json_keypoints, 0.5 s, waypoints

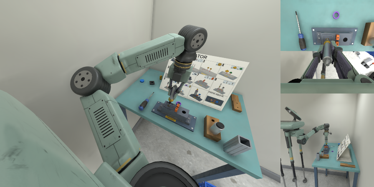R 610 93 163, 0 0 -100, 1 -100 0, 18. Base. Camera 226 45 485, 62 40 -68, 54 -84 0
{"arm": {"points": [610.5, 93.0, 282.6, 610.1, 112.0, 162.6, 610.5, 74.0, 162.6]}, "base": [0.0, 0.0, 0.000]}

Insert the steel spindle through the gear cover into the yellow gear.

{"arm": {"points": [610.6, 93.0, 271.1, 610.4, 103.1, 151.1, 610.6, 83.0, 151.1]}, "base": [0.1, -0.1, 0.000]}
